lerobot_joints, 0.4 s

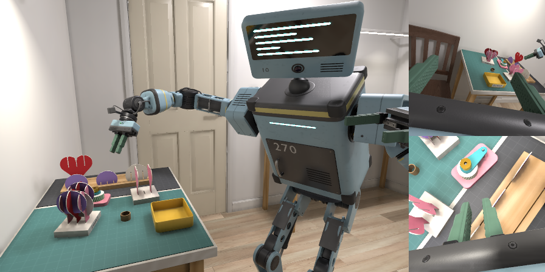R joints -14 106 43 87 -68 52 -19, 590 -511 960, 55 22 -81, 38 -92 1, 18. L joints 36 48 38 144 -87 61 6, 410 286 1117, 74 -67 -7, -66 -74 10, 110. Torso joints 346. Base. Camera 992 419 1205, -67 -71 -20, -72 69 -1
{"right_j1.pos": -14.3, "right_j2.pos": 105.7, "right_j3.pos": 42.9, "right_j4.pos": 86.8, "right_j5.pos": -68.5, "right_j6.pos": 52.1, "right_j7.pos": -18.9, "right_grip.pos": 16, "left_j1.pos": 35.5, "left_j2.pos": 48.4, "left_j3.pos": 38.1, "left_j4.pos": 143.8, "left_j5.pos": -86.7, "left_j6.pos": 61.2, "left_j7.pos": 5.6, "left_grip.pos": 100, "t1.pos": 346.2, "forward.pos": 0.0, "left.pos": 0.0, "turn_left.pos": 0.0}

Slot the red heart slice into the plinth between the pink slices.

{"right_j1.pos": -15.7, "right_j2.pos": 109.1, "right_j3.pos": 42.2, "right_j4.pos": 81.2, "right_j5.pos": -76.8, "right_j6.pos": 49.4, "right_j7.pos": -0.5, "right_grip.pos": 16, "left_j1.pos": 35.5, "left_j2.pos": 48.3, "left_j3.pos": 38.1, "left_j4.pos": 143.8, "left_j5.pos": -86.6, "left_j6.pos": 61.2, "left_j7.pos": 5.5, "left_grip.pos": 100, "t1.pos": 346.4, "forward.pos": 0.0, "left.pos": -0.1, "turn_left.pos": 0.0}
